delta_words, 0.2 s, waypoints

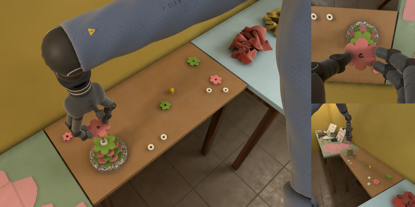R -185 660 389, 1 100 0, -77 1 -63, 41, tips 0 -33 177, 15 31 178, -15 31 178. Base. Camera 893, 0 82 58, 100 0 0

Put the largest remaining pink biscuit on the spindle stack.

R down 8 tipaway 0 close 15t500511497i500493498m500492498
